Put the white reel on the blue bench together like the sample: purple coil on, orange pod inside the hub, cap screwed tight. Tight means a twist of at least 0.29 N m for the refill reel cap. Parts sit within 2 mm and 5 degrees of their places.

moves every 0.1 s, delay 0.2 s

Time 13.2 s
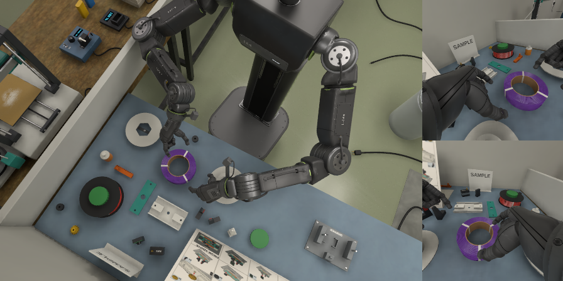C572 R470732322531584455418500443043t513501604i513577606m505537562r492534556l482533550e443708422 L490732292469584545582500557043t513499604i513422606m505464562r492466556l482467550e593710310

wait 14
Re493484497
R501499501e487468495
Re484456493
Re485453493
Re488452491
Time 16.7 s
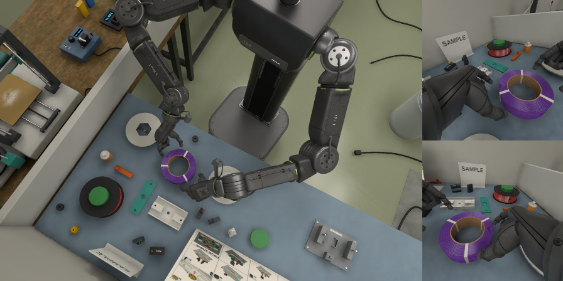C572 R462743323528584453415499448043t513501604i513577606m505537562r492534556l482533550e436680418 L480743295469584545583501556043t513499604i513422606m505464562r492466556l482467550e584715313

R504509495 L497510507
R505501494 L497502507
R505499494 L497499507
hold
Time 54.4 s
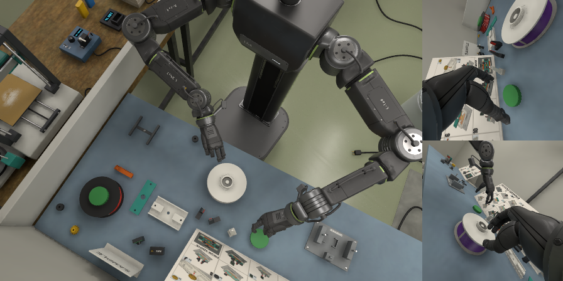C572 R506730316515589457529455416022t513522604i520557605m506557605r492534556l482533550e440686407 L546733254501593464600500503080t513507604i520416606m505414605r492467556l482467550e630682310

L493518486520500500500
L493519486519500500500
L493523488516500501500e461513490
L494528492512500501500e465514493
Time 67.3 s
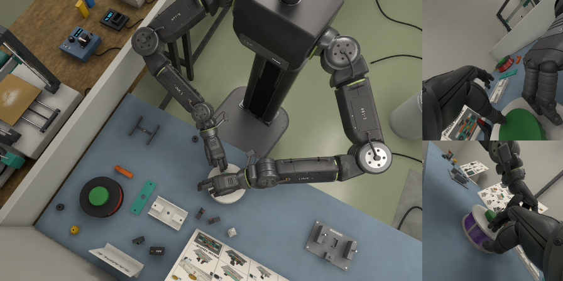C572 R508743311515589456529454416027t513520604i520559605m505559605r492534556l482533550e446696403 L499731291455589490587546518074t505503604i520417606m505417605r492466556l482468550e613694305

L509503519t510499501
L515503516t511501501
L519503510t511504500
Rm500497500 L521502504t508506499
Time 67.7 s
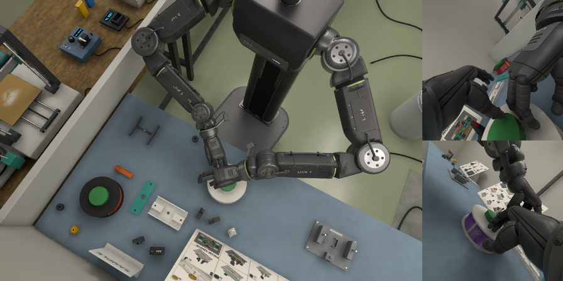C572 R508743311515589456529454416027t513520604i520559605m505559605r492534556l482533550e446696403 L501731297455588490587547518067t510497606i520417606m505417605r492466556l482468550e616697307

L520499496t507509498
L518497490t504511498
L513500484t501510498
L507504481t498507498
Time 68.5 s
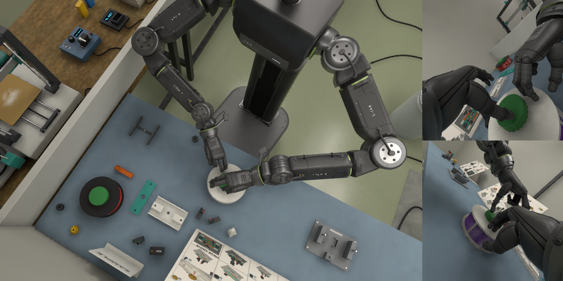C572 R508743311515589456529454416027t513520604i520559605m505560605r492534556l482533550e446696403 L509731290454588490586547519077t520507604i520417606m505417605r492466556l482468550e622690308

L480506492t490499500
L478506499t491497501
L479506505t493495501
Rm500496500 L481506511t496492502
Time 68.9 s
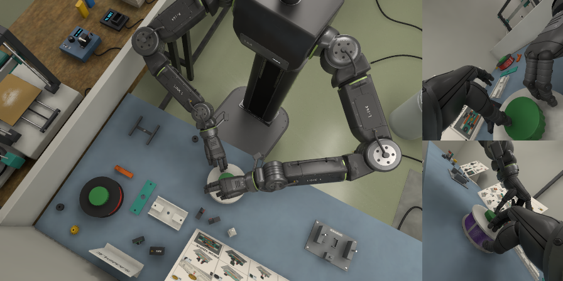C572 R508743311515589456529454416027t513520604i520559605m505560605r492534556l482533550e446696403 L504731287456589491587545519081t511512602i520417606m505417605r492466556l482468550e616689305

L487505517t500489503
L492505520t505489503
L499505522t509489503
L506504521t512492502
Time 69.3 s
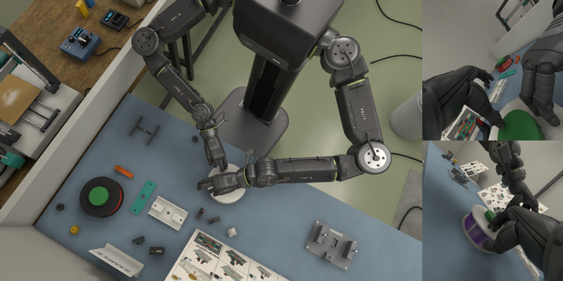C572 R509743311515589456529454416027t513520604i520559605m505559605r492534556l482533550e446696403 L499731292456589490587545518076t502506603i520417606m505417605r492466556l482468550e612694305

L512504518t513495501
L516503513t513500501
L519502506t510505500
L521502500t507508500
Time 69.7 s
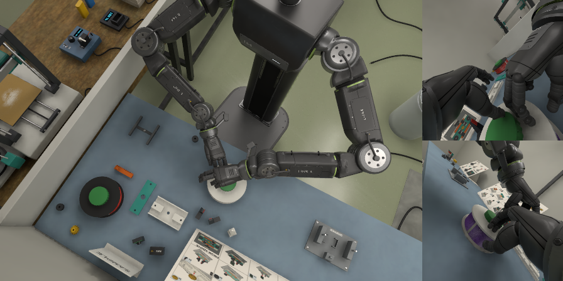C572 R508743311515589456529454416027t513520604i520559605m505559605r492534556l482533550e446696403 L502732297455589490587546518064t512494605i520417606m505417605r492466556l482468550e616697308

L519502493t503510499
L516502489t500512499
L510502490t496513498
L506502493t494514498
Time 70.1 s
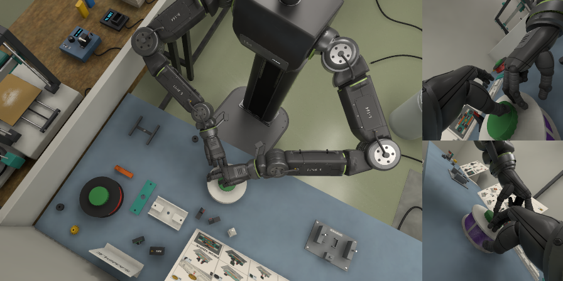C572 R508743311515589456529454416027t513520604i520559605m505560605r492534556l482533550e446696403 L508732296454588490586547518066t521495605i520417606m505417605r492466556l482468550e622694309

L502503497t492514497
Lt491513497
Lt491513497
Lt491513497
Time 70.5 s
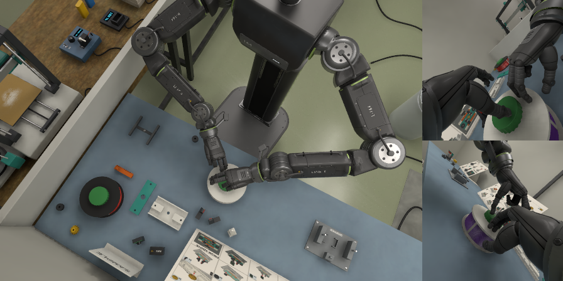C572 R508743311515589456529454416027t513520604i520559605m505560605r492534556l482533550e446696403 L510732295454588490586547519071t518501605i520417606m505417605r492466556l482468550e623692309

Lt492512497
Lt493512496
hold
hold
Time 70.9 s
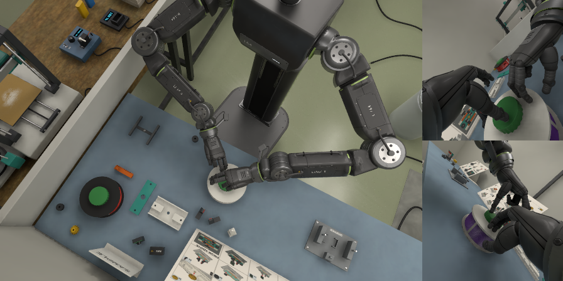C572 R508743311515589456529454416027t513520604i520559605m505560605r492534556l482533550e446696403 L510731295455589490587546519074t511504605i520417606m505417605r492466556l482468550e623692309

Lt498511496
Rm500495499 Lt500511497
L501504498
L501501492t501510497
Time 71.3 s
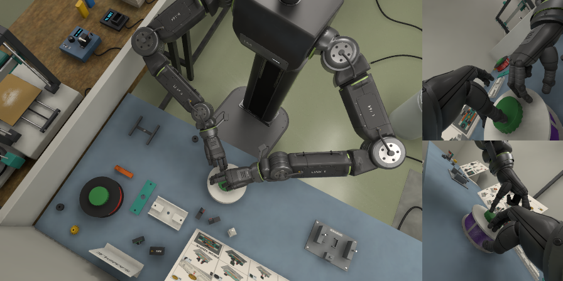C572 R508743311515589456529454416027t513520604i520559605m505560605r492534556l482533550e446696403 L510731295455589490587546518075t509504604i520417606m505417605r492466556l482468550e623692309

R500504500 L500499485t501510497
L496501481t500509497
L491505481t499506497
L485506486t499502499
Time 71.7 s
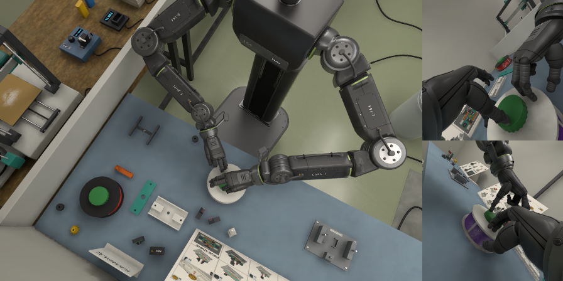C572 R508743311515589456529454416027t513520604i520559605m506559605r492534556l482533550e446696403 L509731291454588490587547519081t513511603i520417606m505417605r492466556l482468550e622690308

Rm499496500 L481506490t498497500
L478506497t498493502
L477506503t501490503
L479505511t505489503
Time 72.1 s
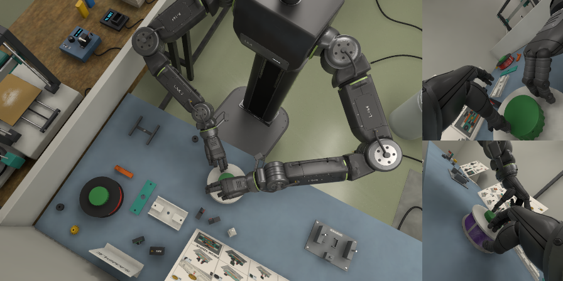C572 R509743311515589456529454416027t513520604i520559605m505559605r492534556l482533550e446696403 L506731287455589490587546518081t509516600i520417606m505417605r492466556l482468550e618690306

L483505517t509491503
L490504521t512495502
Rm501497501 L496503522t512498502
L504503522t512501501
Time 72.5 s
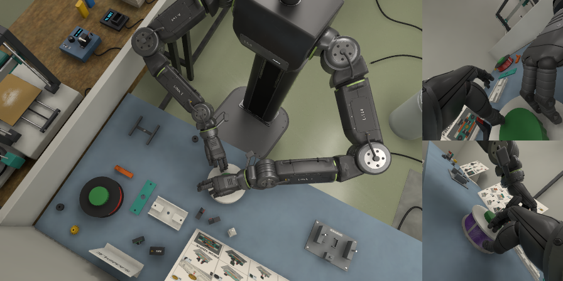C572 R509743311515589456529454416026t513520604i520559605m505559605r492534556l482533550e446696403 L499732291455589490587546518072t506502603i520417606m505417605r492466556l482468550e612694306

L510503520t510502501
L516503515t509503500
L519502510t507505500
L520499502t506507499
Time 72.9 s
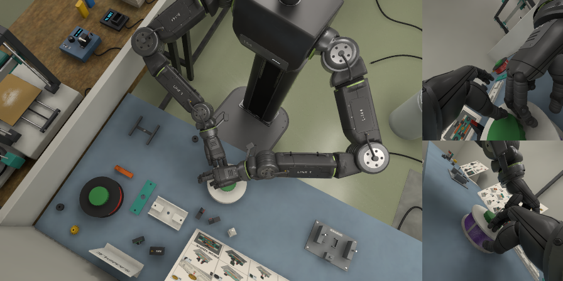C572 R508743311515589456529454416027t513520604i520559605m506559605r492534556l482533550e446696403 L501732297455589490587546518068t514498605i520417606m505417605r492466556l482468550e616697308

L520497496t503508499
Rm499496500 L517500489t500509499
L513503484t498506499
L506505481t496504499
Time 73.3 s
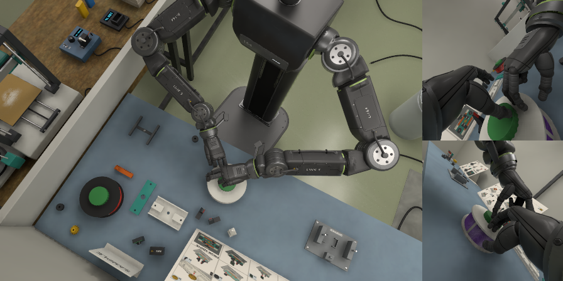C572 R508743311515589456529454416027t513520604i520559605m506559605r492534556l482533550e446696403 L508732296454588490586547518074t520504605i520417606m505417605r492466556l482468550e622695309

L501505479
Rm500496500 L493505479t492504499e488491493
L487505481t491503499
L482505487t489501499
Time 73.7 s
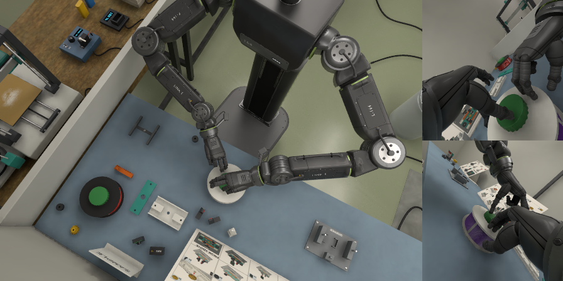C572 R509743311515589456529454416027t513520604i520559605m505560606r492534556l482533550e446696403 L509732290455589491587546519077t520506604i520417606m505417605r492466556l482468550e622691308

L479505492t490499500
L478505499t490495500
L478505505t491492501
Rm500496499 L481505512t493488502
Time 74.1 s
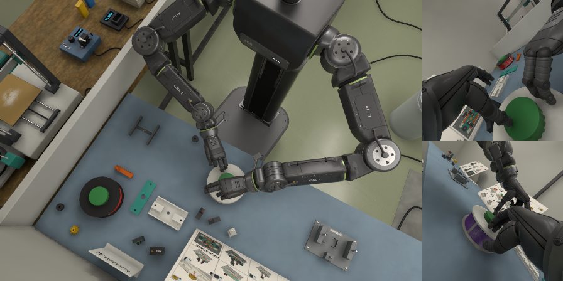C572 R509743311515589456529454416027t513520604i520559605m505560606r492534556l482533550e446696403 L504732287456589491587545519081t513514602i520417606m505417605r492466556l482468550e615690305

L486504516t497489502
L492498514500499501500t502490502
L498493509501498500500t507491503
L505493505502495496500t508496502
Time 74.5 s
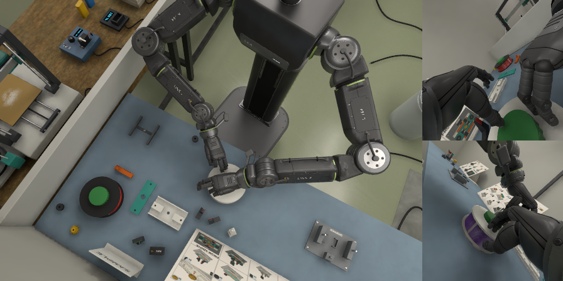C572 R509743311515589456529454416027t513520604i520559605m505559604r492534556l482533550e446696403 L499732291456589490587545519073t504503603i520417606m505417605r492466556l482468550e612694306

Rm500496501 L511497503504491491500t506502501
L514502503505488487500t504505500
Rm500496501 L516504503506487485500
L516505503506487484500
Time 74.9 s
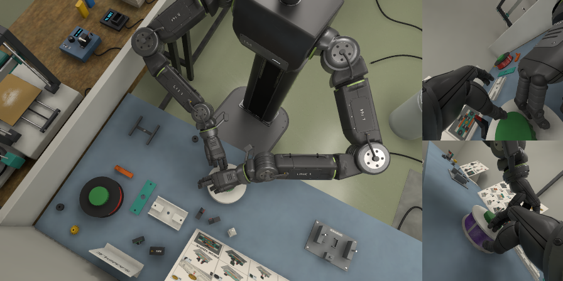C572 R509743311515589456529454416027t513520604i520559605m505559605r492534556l482533550e446696403 L502731292464593491589537528072t512502605i520417606m505417605r492466556l482468550e613694306

L516505503506487484500
L516506502506487484500
L517506502506487485500
L515506502506488486500
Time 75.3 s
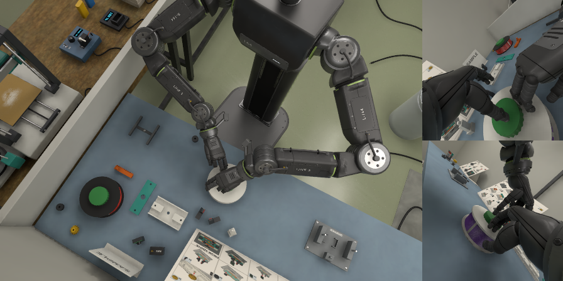C572 R508743311515589456529454416027t513520604i520559605m505559605r492534556l482533550e446696403 L507733293481598493588520543074t513504605i520417606m505417605r492466556l482468550e612693305

L513508502505489487500
L508512502504493491500
L504515501
L501512501
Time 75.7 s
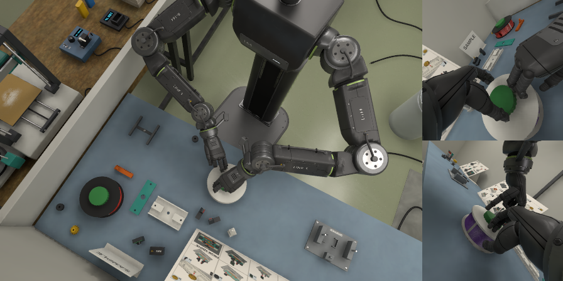C572 R508743311515589456529454416027t513520604i520559605m505559605r492534556l482533550e446696403 L513736294499600499582501557074t513504605i520417606m505417605r492466556l482468550e609692304

L500507501
Rm500497500
hold
hold
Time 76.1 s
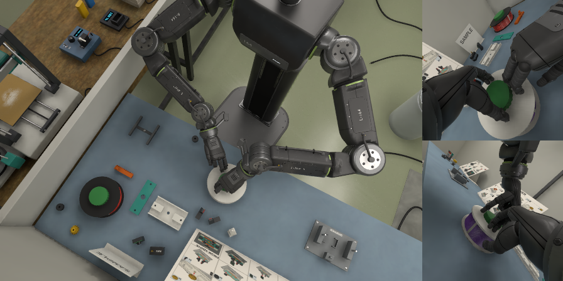C572 R508743311515589456529454416027t513520604i520559605m506559605r492534556l482533550e446696403 L513740294500600500582500557074t513504605i520417606m505417605r492466556l482468550e609693304

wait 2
R499506500 L500500500t500496500i500504500m500505500
R499507500
R499509500 Li500504500m500505500
R499510500 Lt500497500i500503500m501505500
R499511499m499496501 Li500503500m501505500
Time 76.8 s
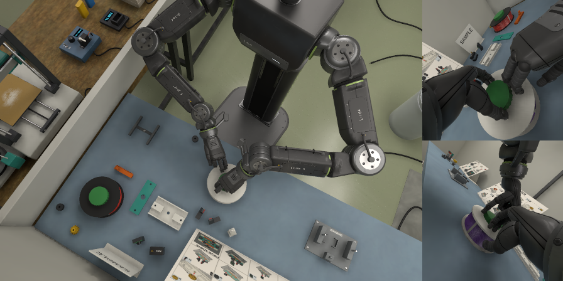C572 R508743311515588456529453417027t513520604i520559605m506560605r492534556l482533550e446697403 L514739294500600500582500557066t513500605i520421606m505422605r492466556l482468550e609693304

R499512499 Lt500497500i500503500m500505500
R499513499 Li500503500m500499500
R498515498m499495501 Lt500497500i500504500m500499500
Lt500496500i500502500m500504499
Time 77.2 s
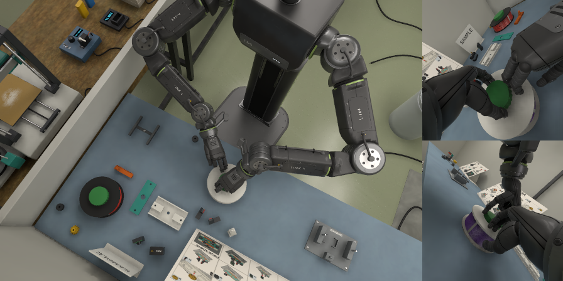C572 R508743311516588455529452417028t513520604i520560605m505560604r492534556l482533550e446698404 L513739294500600500582500557061t513498605i520424606m505424605r492466556l482468550e608693304

L500500499500502500500t501483499i500508500m500512498r500500498l501499498
Rm499494502 L500501498500512500500t502471496i499515499m500517497
L500502498500522500500t502468495i499517499m500519497r500500497
Rm499493502 L500501499500531500500t501467493i499519498m500520496l500500498e508491499
